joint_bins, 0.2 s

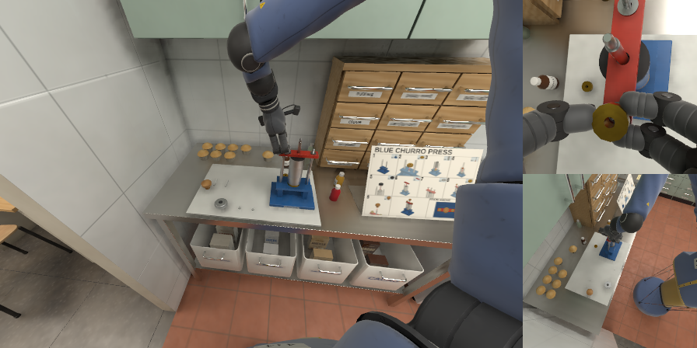R joints 142 23 -135 120 -74 21 9, 678 -251 281, 13 -39 -91, -92 31 -26, 13, tips 0 -21 159, 15 17 159, -15 11 159. Torso joints 707. Base. Head -14 40. Camera 139 -25 632, 74 -18 -65, -24 -97 0

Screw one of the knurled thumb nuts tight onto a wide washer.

128 128 128 128 128 128 128 0 128 128 128 128 128 128 128 128 128 128 128 128 128 128 128
